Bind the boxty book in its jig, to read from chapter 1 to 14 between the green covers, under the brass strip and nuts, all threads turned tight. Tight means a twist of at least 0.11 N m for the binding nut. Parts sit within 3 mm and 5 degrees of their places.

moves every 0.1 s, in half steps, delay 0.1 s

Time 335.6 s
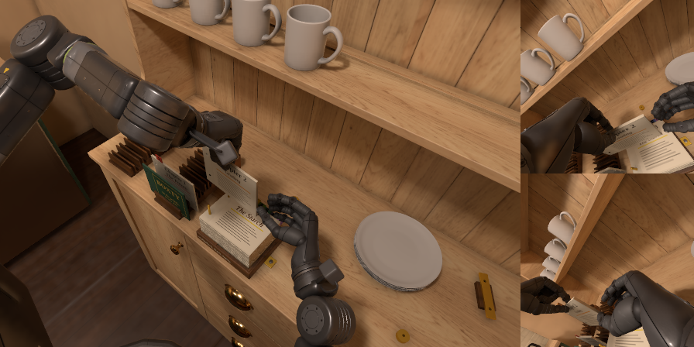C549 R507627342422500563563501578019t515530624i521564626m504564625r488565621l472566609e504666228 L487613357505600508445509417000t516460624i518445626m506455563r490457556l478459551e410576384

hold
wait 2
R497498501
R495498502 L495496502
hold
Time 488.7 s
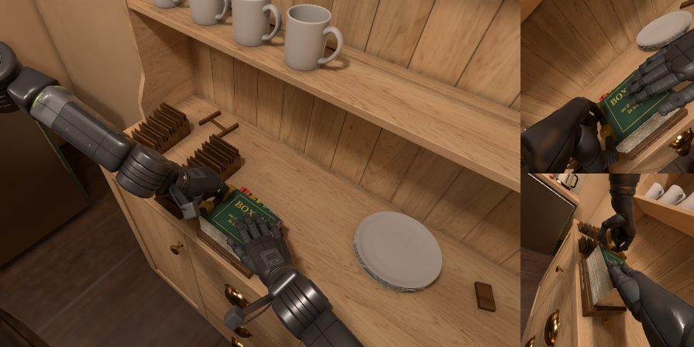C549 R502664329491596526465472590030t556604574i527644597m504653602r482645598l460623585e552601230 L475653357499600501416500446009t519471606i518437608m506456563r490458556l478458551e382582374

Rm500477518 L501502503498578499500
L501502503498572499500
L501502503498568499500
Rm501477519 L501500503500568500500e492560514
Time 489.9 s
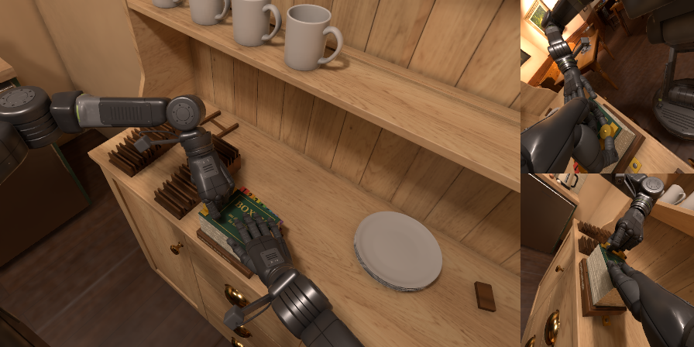C549 R502664329491596526465473590030t556604574i527644596m505653601r483645597l460623585e552601230 L475653357501600500468501595010t518471606i518437608m506455563r490457556l478458551e397606374

L500500500502564501500t499496498i502508496
Ri499498503 L499500502502538501500t499498499i500503499
L499500502502518501500t500501500i500499500
L499500502502504501500
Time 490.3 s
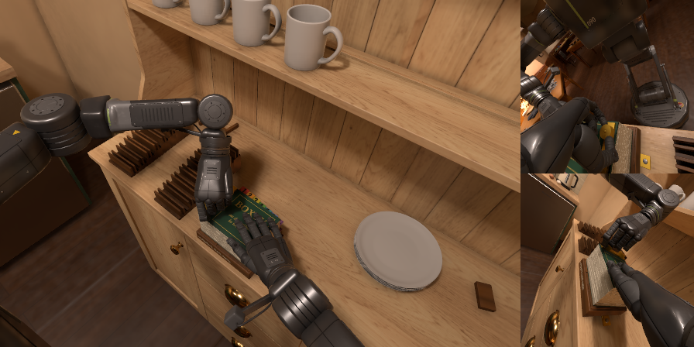C549 R502664329491596526465473590029t556604574i527643597m505653602r483645597l460623585e552601230 L475653356501600499506501600010t518471606i518437608m506455563r490457556l478458551e405606372

L499500502500494500500t500502500i500498500
L499500502500476500500t499503500i499497500
Ri500498502 L499500502500454500500t499506500i499494500m500500501r500501501l500500501e459496516
L498500503500426500500t498507500i499494499m500501505r500502504l501502504
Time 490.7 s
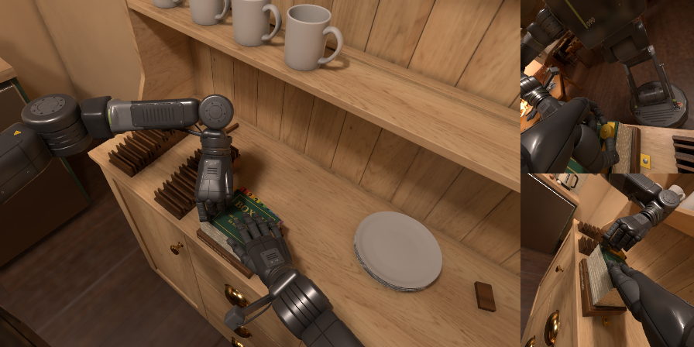C549 R502664329491596526465472590029t556604574i527643597m504653602r483645597l460623585e552601230 L475653356501600500497500600014t518473607i517434609m506455563r490457556l478458551e401606373

L498498503500402500500t499503500m500500506r500501503l501503504e413490524
Rm500477520 L498500503500388500500m500500506r500502506l500501503
L498498503498386499500m500500506r500501504l500500502e410466513
L498498503498398499500m500501505r500500504l500500502e428444505
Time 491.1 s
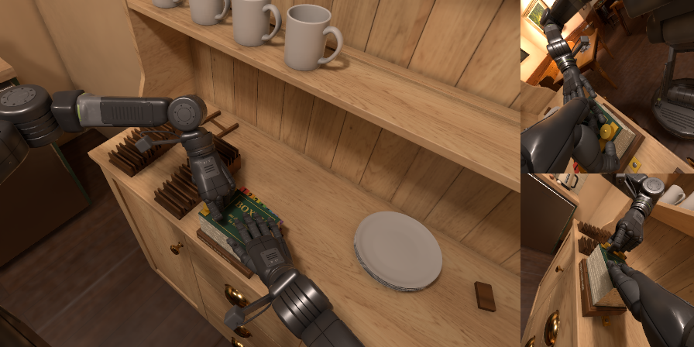C549 R502664329491596526465472590029t556604574i527643597m504653602r482645598l460623585e552601230 L475653357500600501434499575021t517478607i517428608m506455569r490459561l478460555e383602377

L499498502499412497500i500501500r500500503
Rm500478519 L499500502499420497500l500500502
Ri500499501 L499500502498424499500m500500501r500500502
L498498503498426499500r500500502l501500502
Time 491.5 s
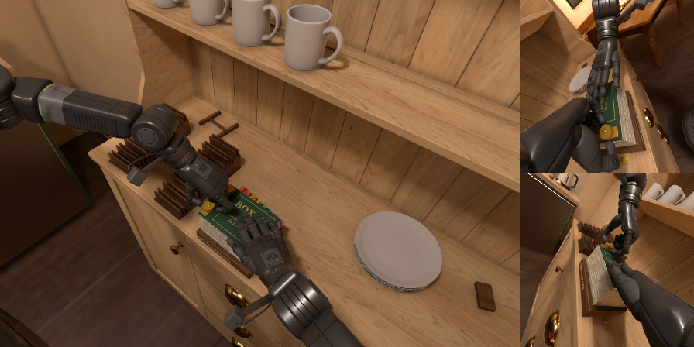C549 R502664329491596526465472590030t556604574i527643597m504654602r482645598l460623585e552601230 L475653357500600500402500522020t517478607i517429608m506456574r490459565l478460557e376590376

L497500501499428502500e506480497
Rm500478519 L499500502499422502500
L500500504500416500500l500501501
L500498504501408498500
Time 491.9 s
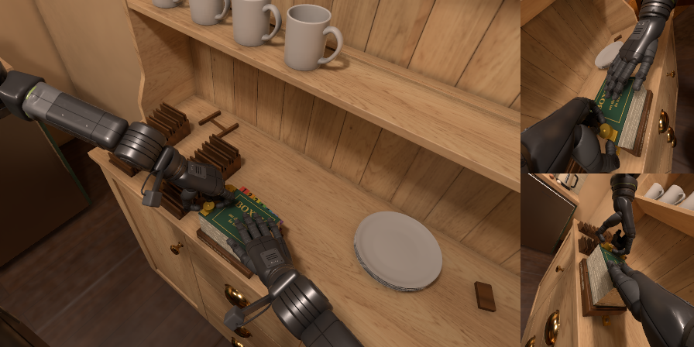C549 R502664329491596526465473590030t556604574i527644597m504654602r482645597l460623585e552601230 L474653357499600500405499469020t517477607i517429608m506456574r490459566l479460559e380587376

Rm500479518 L499500502500398500500
L499498502500390500500e593486482
L501498503500386500500
Rm501478518 L499500502500384500500
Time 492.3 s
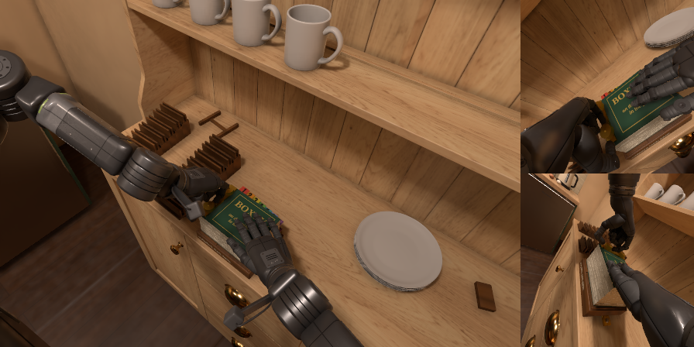C549 R502664329491596526465473590030t556604574i527643597m504654602r482645597l460623585e552601230 L474653357501600500450500413020t517477607i517429608m506456574r490459566l478461559e396586372

L497502501499386502500e598510466
L497502501499384502500e593498458
L498500499498386503500e584472449
Ri499498502m500478519 L498498499499392502500t501496500i501504500e572472451
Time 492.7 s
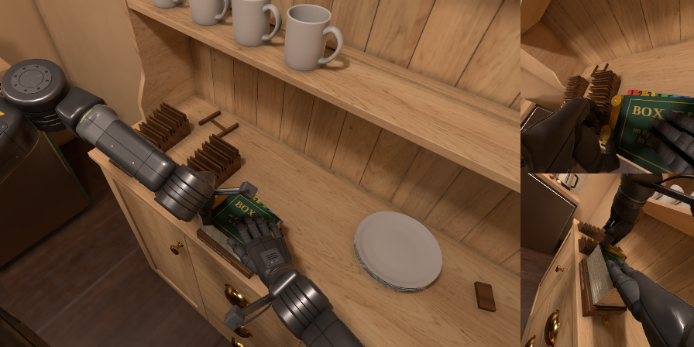C549 R502664329491596526465473590030t556604574i527644596m504654601r482645597l460623585e552601230 L474653357501600500520500402020t517477607i517429608m506456574r490459566l478461559e411587367

L500498500500412500500t501495500i501505500
L500500500500438500500i501505500e528534491
Ri500498503 L497502501499468502500t500497500i500505500
L498500503499488502500i500505500
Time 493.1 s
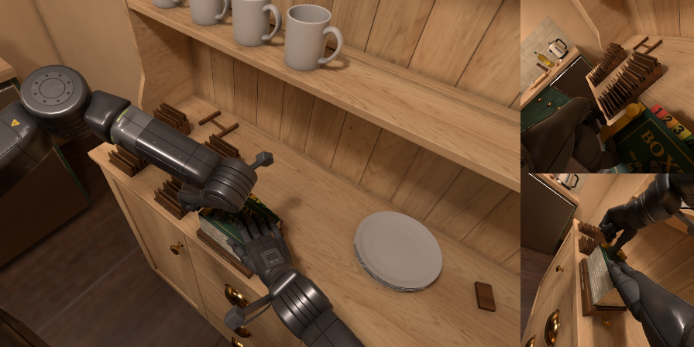C549 R502664329491596526465473590030t556604574i526644596m504654601r482645597l460623585e552601231 L474653356500600500576500435013t517473607i518434608m506456574r490459566l478461559e421588361

Ri500498503m500477519 Lt499503500i500505500
L499500502t500501499i500501499
Lt501497498i501503498m500500499r500500499l500499499
Lt501494498i501505497m500500497r500500497l501500497
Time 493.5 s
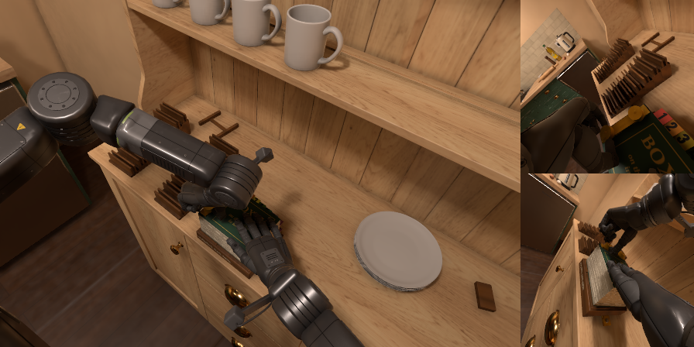C549 R502664329491596526465473590030t556604574i527643597m504653602r482645597l460623585e552601231 L474653357500600500577500437012t517474606i518437608m506456574r490459566l478461559e422588361

Rm501478519 Lt500497499i500503499l501499497
Lm500500497r500500497
Ri500498502 L499500502499514497500m500500497r500500497l500500498e496486500
L498500503498534499500i501504498m500500497l500500498
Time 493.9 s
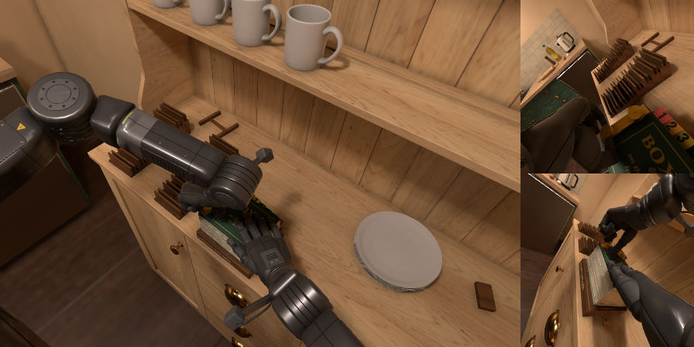C549 R502664329491596526465472590030t556604574i527644597m505654602r482645597l460623585e552601231 L474653356500600500575500434010t517472606i518437608m506456570r490459563l479460556e421587361

L498500503500562500500m500500497r500500497l500500498
Ri500499501 L499500506500586500500t500497499i501506498m500500497r500500497l500499498e461470517
L499500506500600500500m500500497l500499498
L498498503500604500500m500500497r500499497l500499498
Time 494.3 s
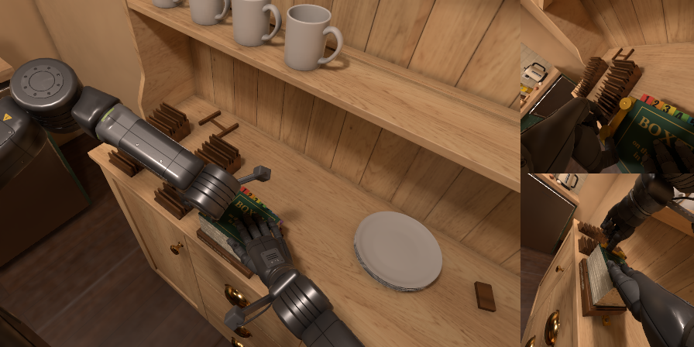C549 R502664329491596526465473590030t556604574i527644597m505654602r482645597l460623585e552601231 L474653357500600500529500404010t518472606i518438608m506456566r490459559l479460553e414581364

Ri500498502m500477519 L498500503500604500500t499496498i501506497m500500497l500499498e425484531
L500500504500604500500t499495498i501507497m500499498
L500502504500604500500t499494497i502508496m500499498r499499499l500499499e409496531
L500502504498604499500i502509496r499499499
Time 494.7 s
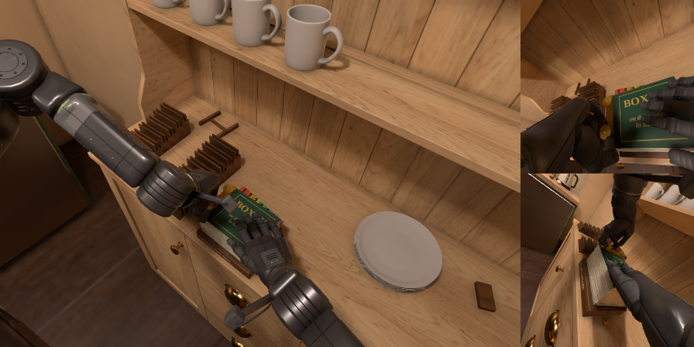C549 R502664329491596526465473590029t556604574i527643597m504653602r482645597l460623585e552601231 L475653357500600500456500410010t518471607i518437608m506455563r490458557l478459551e397579370

Rm500477519 L500502504498602499500e408512524
L500502504498604499500r500499499
L501502503500594500500e437508510
L499502502498582499500
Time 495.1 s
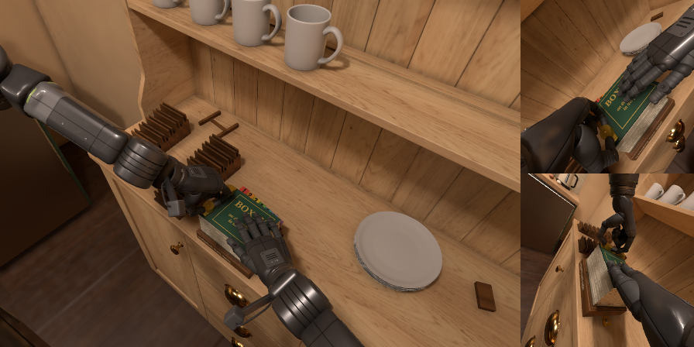C549 R502664329491596526465473590029t556604574i527643597m504653602r482645598l460623585e552601230 L475653357500600500408500462010t518471607i518437608m506455563r490457556l478458551e381581374

L501502503498574499500
L501502503498570499500
L501500503498566499500
L501500503498568499500e494576515
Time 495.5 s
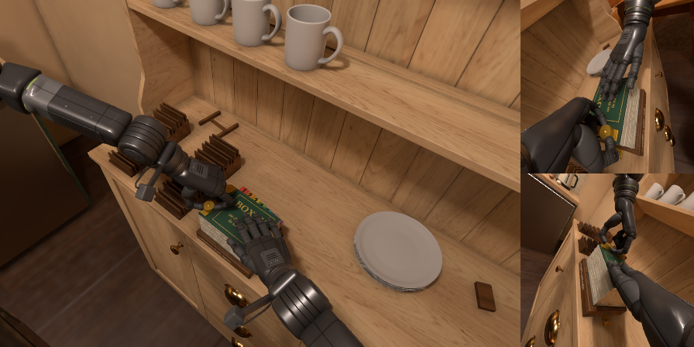C549 R502664329491596526465472590029t556604574i527643597m504653602r482645597l460623585e552601230 L475653357500600500401500512010t518471607i518437608m506455563r490457556l478458551e377585375

L501500503500576500500e507610516
Ri500499501 L501500503500586500500e527614509
L501502503500594500500
L502502501500600500500
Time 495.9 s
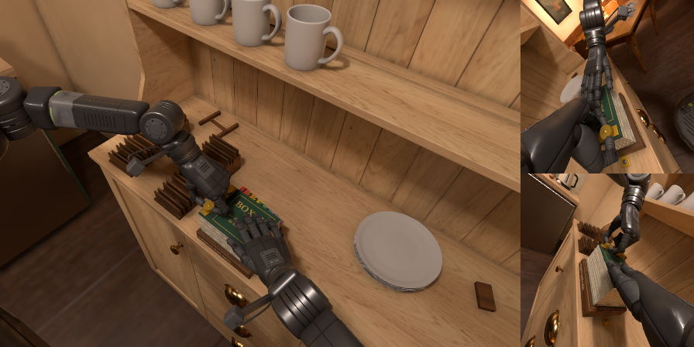C549 R502664329491596526465473590029t556604574i527643597m504653602r482645598l460623585e552601230 L475653357500600500424500565010t518471607i518437608m506455563r490457556l478458551e382605377

L502500501500604500500
L500500500500606500500
L500500500501594498500e589496477
L500500500502574501500e570480478
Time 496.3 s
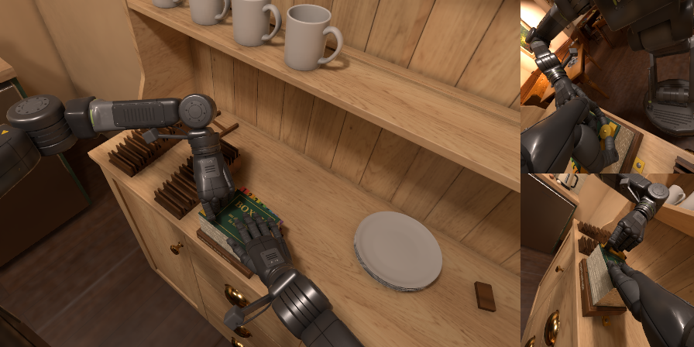C549 R502664329491596526465472590029t556604574i527643597m504653602r482645598l460623585e552601230 L475653357501600499486501599010t518471607i518437608m506455563r490457556l478458551e400609373

L499500502502548501500t499497499i501505498
L499500502502526501500t499500500i500501500
Lt500501500i500499500
L501500503502500501500t500502500i500498500
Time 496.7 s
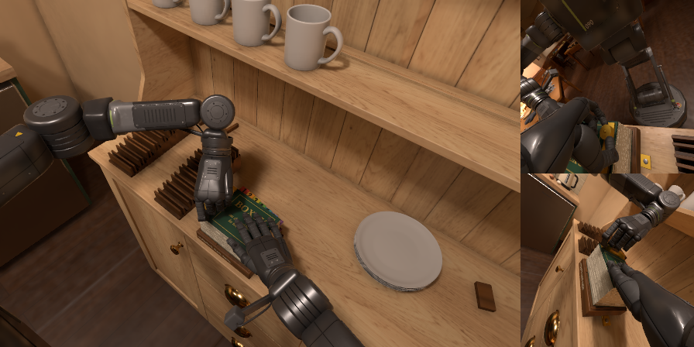C549 R502664329491596526465472590029t556604574i527643597m504653602r482645598l460623585e552601230 L475653356501600499509501600011t518471607i518436609m506455563r490457556l478458551e406607371

L501500503502484501500t500503500i500497500
Rm501478519 L501500503502464501500t500503500i500497500
L497500505500436500500t499506499i499493499m500501504r500501502l501502502e437498522
L497500505500408500500t499504499m500501506r500502506l500501503
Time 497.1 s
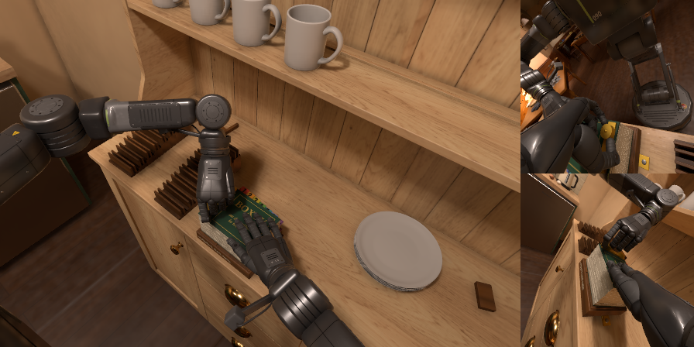C549 R502664329491596526465472590030t556604574i527644596m505654601r483645597l460623585e552601230 L476653357500600500485500599016t518475607i518432608m506455563r490457556l478459551e400607373

L495500504500392500500t499502500i499496499r500501505l501502506e397488524
Ri499499502 L496498502501386498500t499500500i499499500m500500506r500501503l500500504
Rm500477519 L499498502499394497500m500500506r500500502l500500502e419456509
L499498502498408496500r500500502l500500502
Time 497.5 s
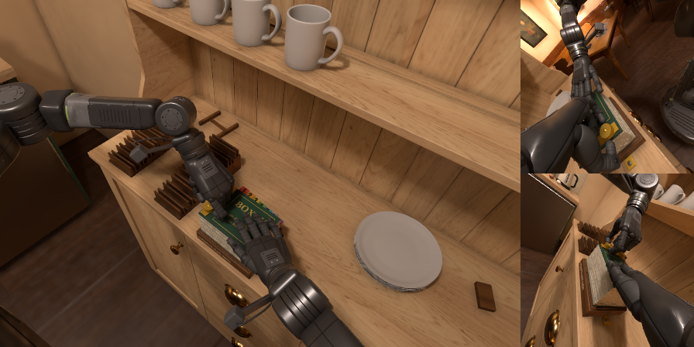C549 R502664329491596526465473590030t556604574i526644597m504654602r482645597l460623585e552601230 L475653357500600501420499560020t517478606i517428608m506456571r490459562l478460556e381602377

Ri500500501 L499498502498416499500i500501500r500500502e460438498
L497500501498420499500m500500501r500500502
Ri500499502 L499500502498424499500r500500502l500500501
Ri500499501 L497500501500426500500r500500502e503486499
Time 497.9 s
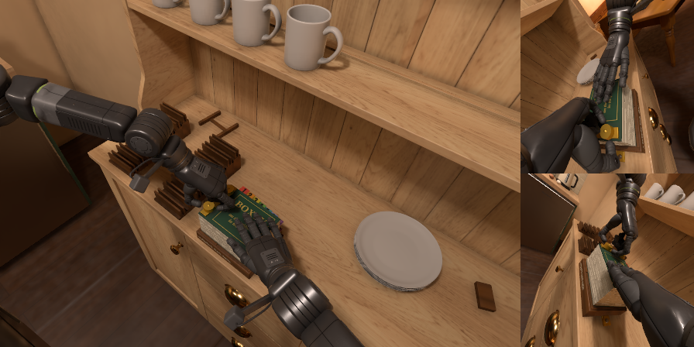C549 R502664329491596526465473590030t556604574i526644597m504653602r482645597l460623585e552601230 L475653357500600500400500507020t517478606i517429608m506456574r490459564l478460558e376590376

Ri500499502 L499500502499422502500
Ri500499501 L500500504500414500500r500501501l501501501
L500496504501408498500
L499498502500398500500
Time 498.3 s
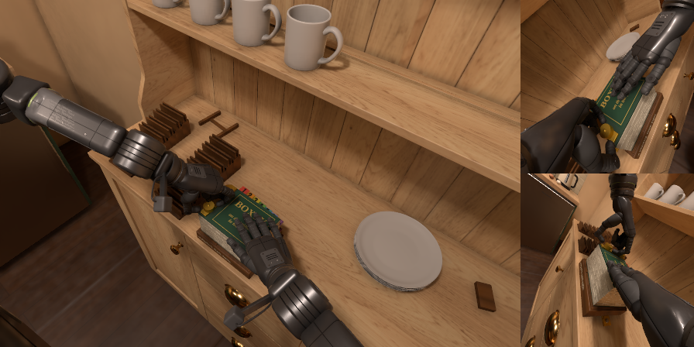C549 R502664329491596526465472590029t556604574i526643598m504653602r482645597l460623585e552602230 L474653357500600500414500450020t517478606i517429608m506456574r490460566l479461559e381590376

L499500502500392500500e591492485
Ri501500500 L499500502500386500500
L499500502500384500500e605500472
Ri501500499 L499502502499386502500
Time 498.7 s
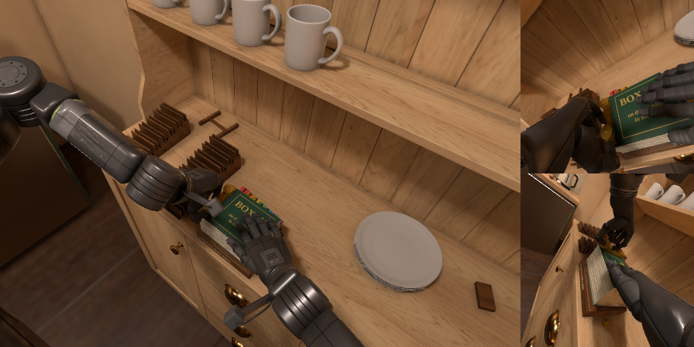C549 R502664329491596526465473590029t556604574i527643597m504653602r482645598l460623585e552601230 L474653357501600500475500403020t517478606i517429608m506456574r490460566l479461559e400589372

R499522497i501499500 L498500499499386502500e594486456
Ri501500499 L497502498498384503500e588456446
Ri500500498 L498498499499388502500t500497500i500503500e576446442
Ri500500497 L500498500500408500500t500495500i500505500
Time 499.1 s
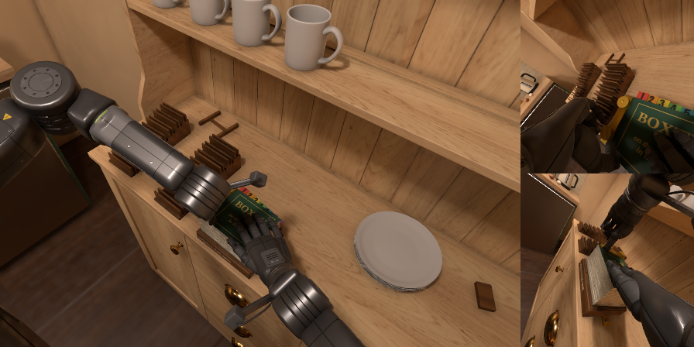C549 R502664329491596526465472590029t556604574i527643598m505653602r482645598l460623585e552601231 L474653357500600500553500415019t517477606i517430608m506456574r490460566l479461559e418583362

Ri500501496 L500498500500434500500e530526487
Ri501501496 L499500502497462501500i501505500
Ri500500498 L498502503498484499500t501498500i501505500
Ri500499502 L499502502500496500500t500503500i501505500
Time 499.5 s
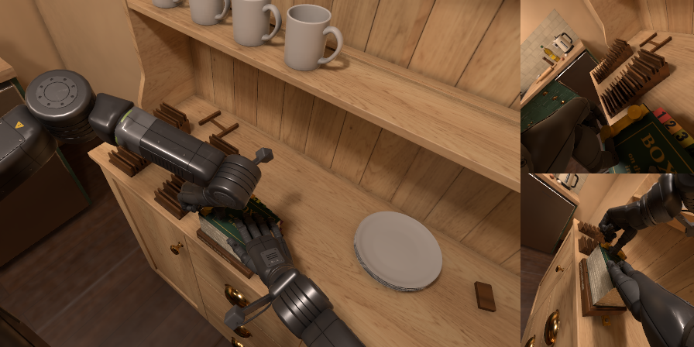C549 R502664329491596526465473590030t556604574i527644593m505654602r482645597l460623585e552601231 L474653357500600500577499437012t517473606i518436608m506456574r490460566l479461559e421587361

Ri499498504 Li500505500
L499500502t500499500i500502499
R499520497i500499503m500477520 Lt501494499i501504498m500500498r500499498l500499498
Ri500499502 Lt501491498i501506496m500500497r500500497l500500497
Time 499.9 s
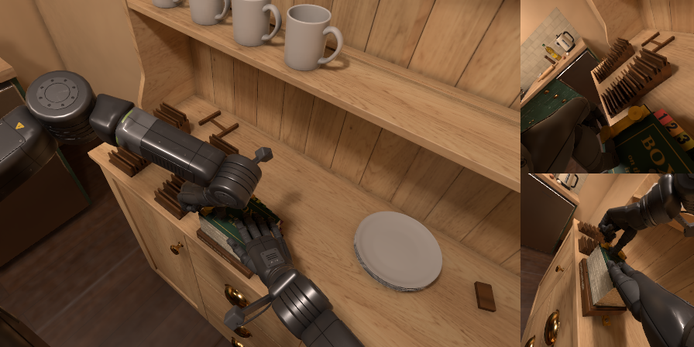C549 R502664329491596526465473590030t556604574i527644596m504654602r482645597l460623585e552601231 L474653357500600500578500437011t517473606i518438608m506456574r490460566l479461559e422587361

Ri500499501 L500500500500504500500i501507496m500500497l501500497
Ri500500501 L499500502500522500500t500492497i501509495m500500497r500500497l501500497e493486501
L498500503500546500500t500494498i501509496m500500497r500500497e487464499
L500500504500572500500t499495498i501508497m500500497l500500498
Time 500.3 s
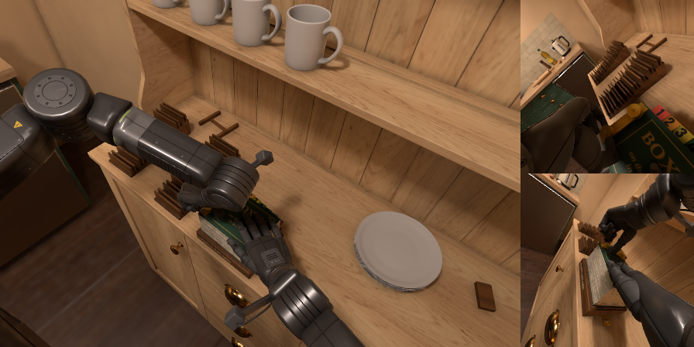C549 R502664329491596526465473590030t556604574i527644596m504654601r482645597l460623585e552601230 L474653357500600500567500425010t518471606i518437608m506456570r490460562l479461555e420584361

L499500506500592500500m500500497r500500497l500500498e453462517
Ri499498502m500477519 L497502505500604500500m500500497l500500498e437482531
L497500505500604500500t500494497i502509496m500500497r500499497l500499498
Ri500498501 L497500505500604500500i502510495m500500497l500499498
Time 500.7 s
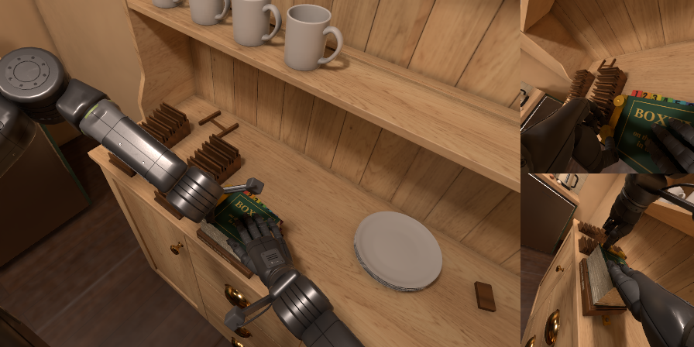C549 R502664329491596526465473590030t556604574i527644597m504654602r482645597l460623585e552601231 L474653357500600500503500400009t518471607i518437608m506456566r490460559l479460553e409579366

Ri500499500 L500500504500604500500t499494497
Rm500477519 L500502504498602499500m500499498r499499498l500499499e410502529
Ri500499502 L500502504498602499500
L500502504500602500500
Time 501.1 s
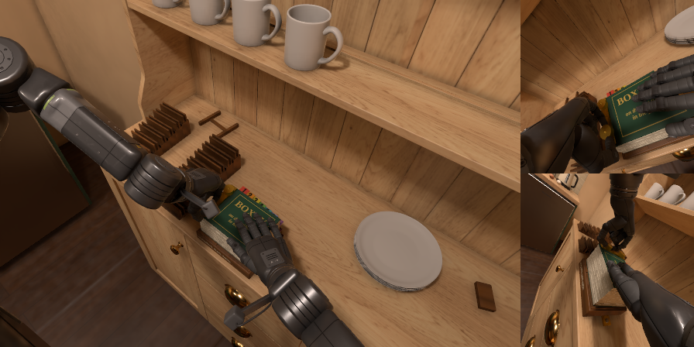C549 R502664329491596526465473590030t556604574i527643596m504653602r482645597l460623585e552601230 L475653357500600500435500424010t519471607i518437608m506455563r490459556l478459551e391579372

L501502503500602500500i501509496r500498499l500499499e425512515
Ri500499501 L499502502498588499500
L498502503498576499500
L500502504498570499500
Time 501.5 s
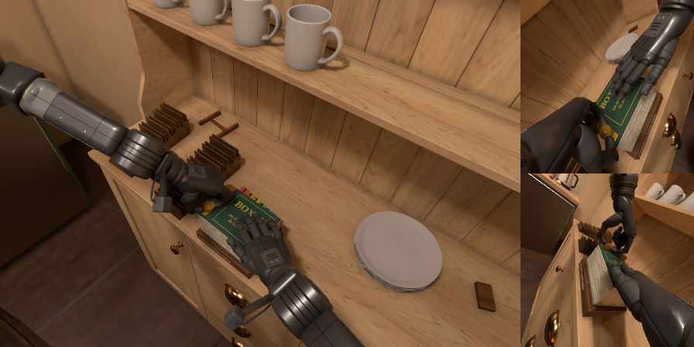C549 R502664329491596526465473590030t556604574i527644597m504653602r482645597l460623585e552601230 L475653357500600500402500479010t519471607i518437609m506455563r490457556l478458550e379581374

L501500503498566499500
L501500503498564499500e488558514
L501500503498566499500e493590517
L501500503500576500500t498494497i502510495e508614514
